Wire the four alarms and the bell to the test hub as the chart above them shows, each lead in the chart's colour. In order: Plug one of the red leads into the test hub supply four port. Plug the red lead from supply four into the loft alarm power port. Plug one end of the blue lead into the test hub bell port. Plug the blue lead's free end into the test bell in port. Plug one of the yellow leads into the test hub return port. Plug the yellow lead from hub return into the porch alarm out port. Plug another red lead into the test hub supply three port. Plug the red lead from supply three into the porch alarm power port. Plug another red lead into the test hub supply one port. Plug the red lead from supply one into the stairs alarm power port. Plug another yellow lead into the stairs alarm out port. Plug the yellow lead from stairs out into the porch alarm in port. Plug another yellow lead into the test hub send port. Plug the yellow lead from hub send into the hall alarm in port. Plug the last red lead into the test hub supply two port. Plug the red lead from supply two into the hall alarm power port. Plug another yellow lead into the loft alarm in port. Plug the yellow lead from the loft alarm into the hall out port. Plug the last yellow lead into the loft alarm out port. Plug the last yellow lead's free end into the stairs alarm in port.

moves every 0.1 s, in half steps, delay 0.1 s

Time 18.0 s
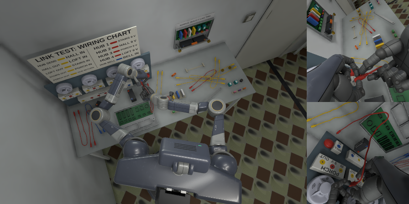C570 R476796386444499583478597486016t515525624i515568625m506544574r490540566l479539559e581755332 L471798393488598487422482440000t520465606i522445607m506455563r490457556l478458551e418764322

hold
R503496493t500503500i500497500
R505492491t500505500i500495500
Ri500495500
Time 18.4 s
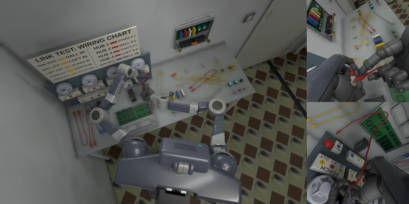C570 R476795385444499583478597486012t515527624i515566625m506544574r490540566l479539559e582755332 L471798393488598487422482440000t520465606i521445607m506455563r490457556l478458551e418764322

Rt500504500i500495500
Rt500503500i501495500
Rt500503500i501495500
Rt500503500i501494500
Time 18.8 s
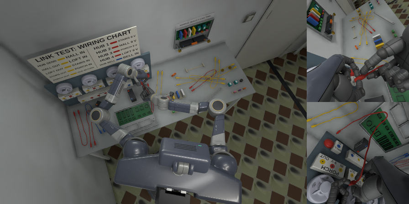C570 R476795385444499583478597486005t515532624i516560626m506544574r490540566l479539559e582755332 L471798393488598487422482440000t520465606i521445607m506455563r490457556l478458551e418764322

Rt500504500i500495500
Ri500494500
Rt500504500i500500499
Rt500504500i500501499
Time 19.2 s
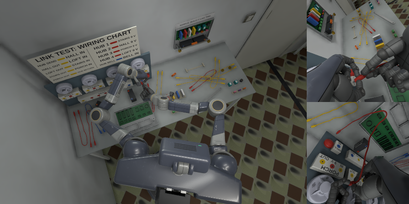C570 R476795385444499583478597486000t515535624i516555626m506544574r490540566l479539559e582755332 L471798393488598487422482440000t520465606i521445607m506455563r490457556l478458551e418764322

Rt500504500
Rt500501499i501496499
Rt500504498i501491498m500500498r500501498l500501499
Ri501492498m500500497r500500497l501500497
